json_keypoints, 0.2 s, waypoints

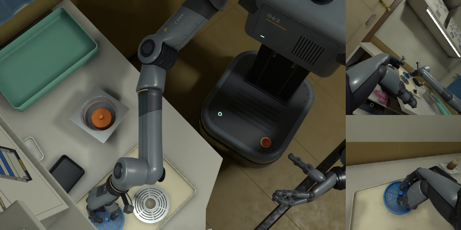R 777 -183 29, 30 33 -90, 59 -80 -10, 10, tips 17 28 124, 25 65 124, 6 44 74, -13 40 67. L 414 181 143, 16 -98 -7, -98 -15 -16, 96, tips 17 13 122, 29 -106 124, 6 -107 125, -18 -107 121. Camera 745 35 1362, -24 -16 -96, -55 83 0
{"right": {"points": [741.4, -222.1, 136.7, 768.4, -170.8, 30.6, 786.0, -195.0, 27.6], "thumb": [17.1, 27.8, 123.5], "index": [25.2, 65.2, 124.5], "middle": [5.6, 43.6, 74.4], "ring": [-13.1, 40.2, 66.7]}, "left": {"points": [394.5, 299.5, 151.5, 357.3, 172.6, 134.2, 470.5, 190.0, 152.7], "thumb": [16.8, 12.6, 122.0], "index": [29.1, -105.9, 123.5], "middle": [5.6, -106.9, 124.6], "ring": [-18.0, -107.0, 121.0]}}

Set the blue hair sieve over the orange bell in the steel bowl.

{"right": {"points": [741.0, -222.1, 136.5, 769.3, -172.7, 30.1, 784.1, -193.0, 27.6], "thumb": [17.1, 31.0, 123.6], "index": [25.2, 62.9, 124.5], "middle": [5.6, 44.0, 74.2], "ring": [-13.3, 40.2, 66.8]}, "left": {"points": [394.3, 299.5, 151.5, 357.2, 172.6, 134.2, 470.4, 190.0, 152.7]}}
